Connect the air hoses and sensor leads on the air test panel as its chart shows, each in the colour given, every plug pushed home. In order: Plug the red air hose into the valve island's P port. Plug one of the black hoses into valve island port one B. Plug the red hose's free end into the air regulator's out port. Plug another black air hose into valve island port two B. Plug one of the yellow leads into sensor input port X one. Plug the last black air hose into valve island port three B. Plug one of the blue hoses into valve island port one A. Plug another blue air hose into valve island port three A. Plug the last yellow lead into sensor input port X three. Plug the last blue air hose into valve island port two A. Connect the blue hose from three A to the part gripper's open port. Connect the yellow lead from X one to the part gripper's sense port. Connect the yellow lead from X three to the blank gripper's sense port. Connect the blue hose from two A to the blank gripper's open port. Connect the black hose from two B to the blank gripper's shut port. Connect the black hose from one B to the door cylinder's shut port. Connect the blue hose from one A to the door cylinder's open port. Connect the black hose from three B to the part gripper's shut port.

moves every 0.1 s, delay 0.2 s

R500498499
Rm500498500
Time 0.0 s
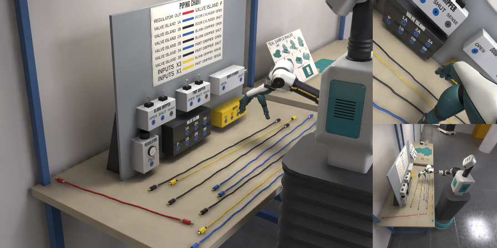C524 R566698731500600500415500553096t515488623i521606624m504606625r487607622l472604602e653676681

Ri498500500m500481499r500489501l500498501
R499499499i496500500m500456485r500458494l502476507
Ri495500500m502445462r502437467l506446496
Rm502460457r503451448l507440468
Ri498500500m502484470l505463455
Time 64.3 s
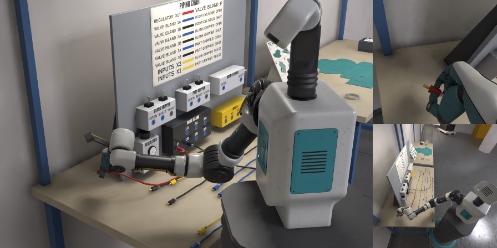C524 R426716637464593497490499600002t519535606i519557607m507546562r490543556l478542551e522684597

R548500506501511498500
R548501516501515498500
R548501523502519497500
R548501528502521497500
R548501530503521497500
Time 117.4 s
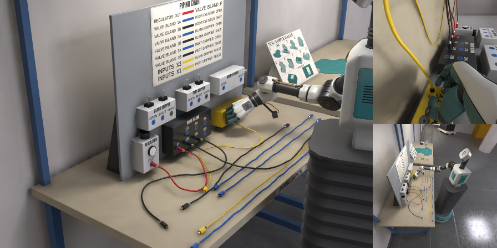C524 R544724772437565542445500417012t518528607i517567608m506543573r490540565l479539558e640674718

R503477471
R501479467
R499484470
R498489476
R497493483
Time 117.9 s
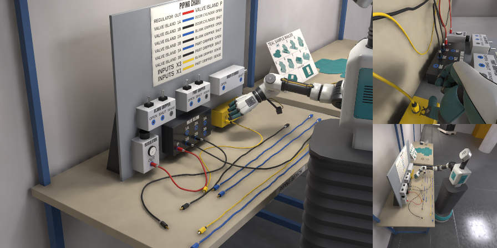C524 R546715761437565543445500417012t518528607i517567608m506543574r490540566l479539559e653674718

hold
hold
hold
hold
hold
hold
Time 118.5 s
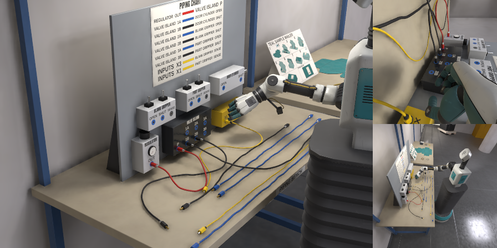C524 R545713756437565542445500417012t518528607i517567608m506543574r490540566l479539559e656675716

hold
B500500502
B499503510
B497508523
R499498498 B494513538
B492517550
B491520560
B489524570
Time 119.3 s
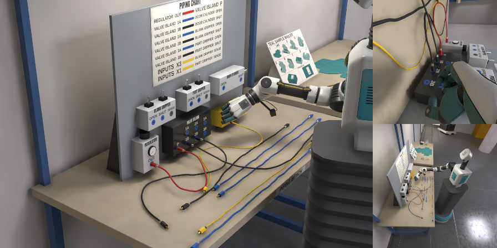C524 R535713745433565537451500413012t518528607i517567608m506543574r490540566l479539559e650675714

B488525575
B487527580
B488526579
B488526577
B488524573
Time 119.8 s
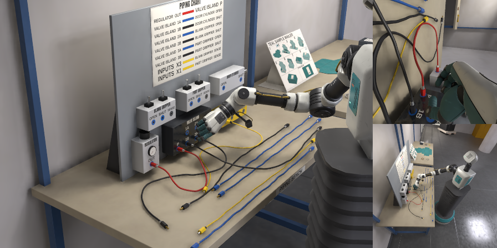C524 R507713701426565519475500403012t518528607i517567608m506543574r490540566l479539559e627675702

B489522565
B491518556
B494514543
B496510531
B498506516
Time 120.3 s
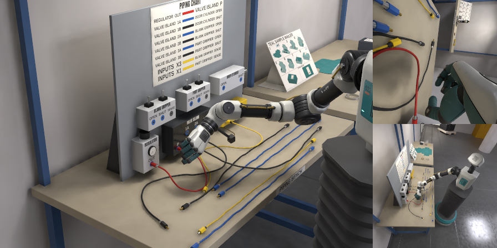C524 R492713656424565502498500400012t518528607i517567608m506543574r490540566l479539559e607675684

hold
hold
B500500500
R501498498499502500500
R501499496498504499500
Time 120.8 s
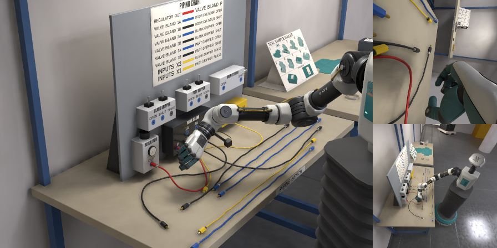C524 R490713649424565498502500400012t518528607i517567608m506543574r490540566l479539559e603675680

R502500495496507498500
R502501494493509497500
R502502494491512495500
R502503493489515495500
R502503492489517494500
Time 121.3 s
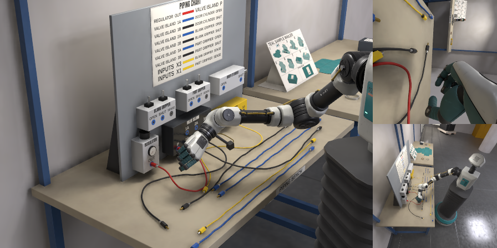C524 R491714647426567501493493400012t518528607i517567608m506543574r490540566l479539559e605676679

R503503492488517494500
R503502491488517494500
R503503492488517495500
R503503491488517495500
R503504492488518494500
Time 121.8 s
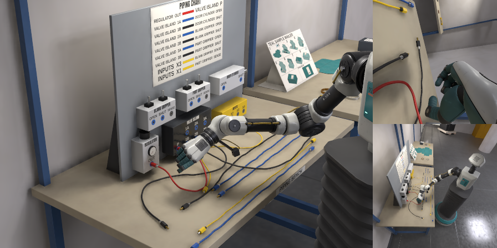C524 R492716644434575506465477409012t518528607i517567608m506543574r490540566l479539559e609682674

R502503492488518494500
R502503492488518494500
R502503492489517494500
R503503492489517494500
R502503492488517494500
